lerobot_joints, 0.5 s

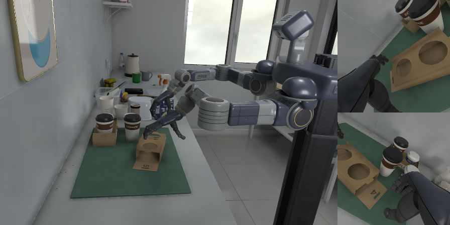R joints 51 91 -90 88 87 -52 26, 574 -173 116, -7 20 -98, 96 28 -1, 47, tips 15 16 125, 21 78 126, 4 78 125, -12 78 122, -27 80 109. L joints 19 92 -94 95 52 -95 86, 529 80 102, -1 18 -98, -97 -24 -4, 96, tips 15 36 107, 21 -130 107, 4 -131 108, -12 -131 105, -31 -125 83. Torso joints 545. Base. Camera 437 1084 584, 8 -94 -33, -99 -10 6
{"right_j1.pos": 51.2, "right_j2.pos": 90.6, "right_j3.pos": -90.2, "right_j4.pos": 88.2, "right_j5.pos": 86.7, "right_j6.pos": -51.6, "right_j7.pos": 26.0, "right_grip.pos": 49, "right_thumb_x.pos": 14.7, "right_thumb_y.pos": 16.1, "right_thumb_z.pos": 124.6, "right_index_x.pos": 20.9, "right_index_y.pos": 77.6, "right_index_z.pos": 125.5, "right_middle_x.pos": 4.0, "right_middle_y.pos": 77.8, "right_middle_z.pos": 125.2, "right_ring_x.pos": -12.4, "right_ring_y.pos": 78.3, "right_ring_z.pos": 121.9, "right_little_x.pos": -27.3, "right_little_y.pos": 80.1, "right_little_z.pos": 109.3, "left_j1.pos": 19.0, "left_j2.pos": 91.6, "left_j3.pos": -93.6, "left_j4.pos": 94.5, "left_j5.pos": 51.7, "left_j6.pos": -94.6, "left_j7.pos": 85.7, "left_grip.pos": 100, "left_thumb_x.pos": 14.9, "left_thumb_y.pos": 36.3, "left_thumb_z.pos": 106.8, "left_index_x.pos": 21.1, "left_index_y.pos": -129.7, "left_index_z.pos": 106.9, "left_middle_x.pos": 4.1, "left_middle_y.pos": -130.6, "left_middle_z.pos": 108.3, "left_ring_x.pos": -12.2, "left_ring_y.pos": -131.1, "left_ring_z.pos": 104.6, "left_little_x.pos": -30.7, "left_little_y.pos": -125.0, "left_little_z.pos": 83.3, "t1.pos": 545.3, "forward.pos": 0.0, "left.pos": 0.0, "turn_left.pos": 0.0}

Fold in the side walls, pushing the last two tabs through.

{"right_j1.pos": 51.2, "right_j2.pos": 90.3, "right_j3.pos": -90.5, "right_j4.pos": 88.2, "right_j5.pos": 86.4, "right_j6.pos": -51.3, "right_j7.pos": 26.0, "right_grip.pos": 48, "right_thumb_x.pos": 14.8, "right_thumb_y.pos": 16.0, "right_thumb_z.pos": 124.7, "right_index_x.pos": 20.8, "right_index_y.pos": 78.3, "right_index_z.pos": 125.3, "right_middle_x.pos": 4.1, "right_middle_y.pos": 77.4, "right_middle_z.pos": 125.6, "right_ring_x.pos": -12.4, "right_ring_y.pos": 78.1, "right_ring_z.pos": 121.8, "right_little_x.pos": -27.1, "right_little_y.pos": 79.9, "right_little_z.pos": 109.0, "left_j1.pos": 15.7, "left_j2.pos": 91.0, "left_j3.pos": -93.6, "left_j4.pos": 83.7, "left_j5.pos": 51.2, "left_j6.pos": -81.9, "left_j7.pos": 70.7, "left_grip.pos": 100, "left_thumb_x.pos": 15.0, "left_thumb_y.pos": 36.7, "left_thumb_z.pos": 106.4, "left_index_x.pos": 21.2, "left_index_y.pos": -129.7, "left_index_z.pos": 106.8, "left_middle_x.pos": 4.0, "left_middle_y.pos": -131.1, "left_middle_z.pos": 108.1, "left_ring_x.pos": -12.4, "left_ring_y.pos": -131.4, "left_ring_z.pos": 104.6, "left_little_x.pos": -31.1, "left_little_y.pos": -125.1, "left_little_z.pos": 83.4, "t1.pos": 548.3, "forward.pos": 0.0, "left.pos": 0.1, "turn_left.pos": 0.0}
